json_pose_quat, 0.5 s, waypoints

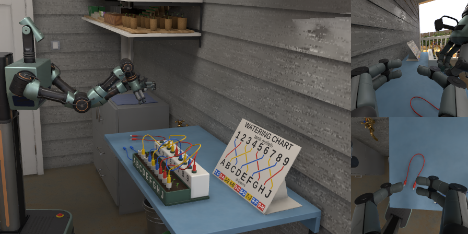R 687 -78 226, 32 24 -92, 38 -92 -10, 23, tips 0 -20 130, 12 19 130, -12 20 130. L 738 26 281, 60 -80 4, -79 -59 -16, 28, tips 0 23 130, 12 -22 131, -12 -22 131. Base. Camera 793 -2464 842, 4 96 -28, 100 -3 2
{"right": {"position": [0.687, -0.078, 0.226], "rotation": [0.088, -0.963, -0.179, -0.183], "gripper": 0.023, "thumb": [0.000, -0.020, 0.130], "index": [0.012, 0.019, 0.130], "middle": [-0.012, 0.020, 0.130]}, "left": {"position": [0.738, 0.026, 0.281], "rotation": [0.271, 0.593, -0.361, 0.667], "gripper": 0.028, "thumb": [0.000, 0.023, 0.130], "index": [0.012, -0.022, 0.131], "middle": [-0.012, -0.022, 0.131]}, "base": [0.000, 0.000, 0.000]}

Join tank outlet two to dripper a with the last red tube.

{"right": {"position": [0.640, -0.095, 0.065], "rotation": [0.008, -0.993, -0.117, -0.010], "thumb": [0.000, -0.021, 0.129]}, "left": {"position": [0.700, 0.011, 0.176], "rotation": [0.354, 0.635, -0.409, 0.552], "index": [0.012, -0.023, 0.131], "middle": [-0.012, -0.023, 0.131]}}
